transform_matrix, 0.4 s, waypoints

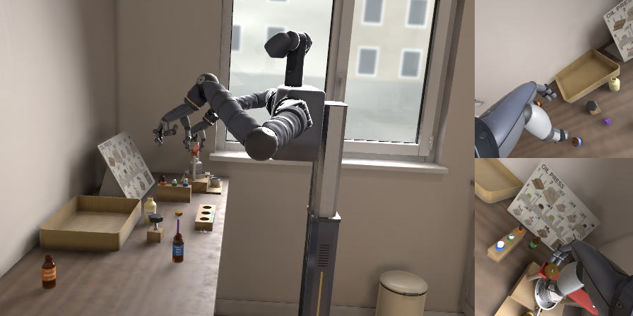R 441 -379 216, -1 -1 -100, 100 6 -1, 35, tips 15 22 125, 24 71 125, 6 72 126, -10 40 66, -21 39 59. L 468 291 375, 0 0 -100, -100 0 0, 73, tips 15 -3 125, 24 -91 126, 7 -91 125, -10 -40 66, -22 -39 60. Base. Camera 298 1838 682, -3 -98 -22, -100 1 6
right matrix: -0.055 0.998 -0.007 0.441 0.998 0.055 -0.006 -0.379 -0.005 -0.007 -1.000 0.216; gripper: 0.035; thumb: 0.015 0.022 0.125; index: 0.024 0.071 0.125; middle: 0.006 0.072 0.126; ring: -0.010 0.040 0.066; little: -0.021 0.039 0.059
left matrix: 0.002 -1.000 -0.004 0.468 -1.000 -0.002 -0.003 0.291 0.003 0.004 -1.000 0.375; gripper: 0.073; thumb: 0.015 -0.003 0.125; index: 0.024 -0.091 0.126; middle: 0.007 -0.091 0.125; ring: -0.010 -0.040 0.066; little: -0.022 -0.039 0.060
base: 0.000 0.000 0.000

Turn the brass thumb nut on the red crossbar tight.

right matrix: -0.604 0.797 -0.003 0.442 0.797 0.604 -0.003 -0.379 -0.001 -0.004 -1.000 0.217; thumb: 0.014 0.021 0.124; middle: 0.007 0.072 0.125; ring: -0.010 0.040 0.065; little: -0.021 0.039 0.060
left matrix: -0.004 -1.000 0.003 0.469 -1.000 0.004 -0.001 0.291 0.001 -0.003 -1.000 0.375; thumb: 0.015 -0.002 0.125; little: -0.021 -0.039 0.059
base: 0.000 0.000 -0.001
